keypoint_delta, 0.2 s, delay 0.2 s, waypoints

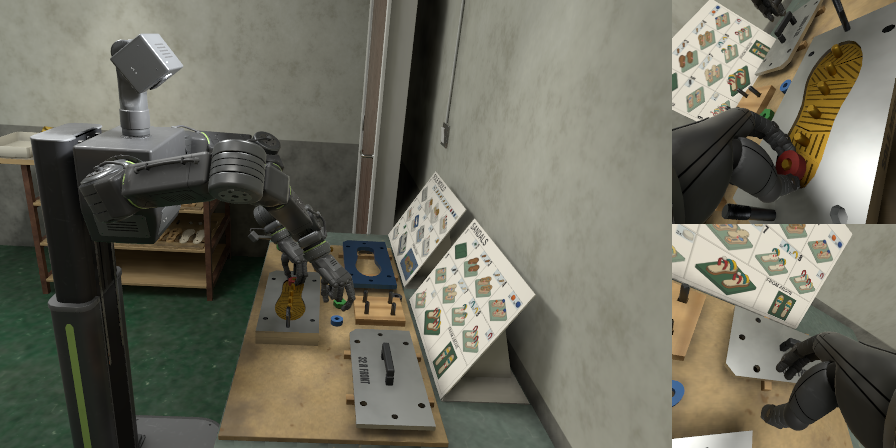R 34 584 1011, -2 100 0, 87 2 -50, 38, tips 12 14 104, 20 65 106, 5 65 105, -8 34 55, -18 33 50. L -81 657 1246, 3 100 -1, -83 3 56, 20, tips 9 -22 104, 21 -54 105, 9 -56 105, -9 -36 47, -18 -35 43. Base. Camera 714, 2 36 93, 100 -6 0

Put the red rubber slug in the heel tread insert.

R501501501497500500504499495t500500500i500500500m500500500r500500499l500500500 L501517500511500494486501511t508463482i496517493m495520491r500500500l500500500 B500499500
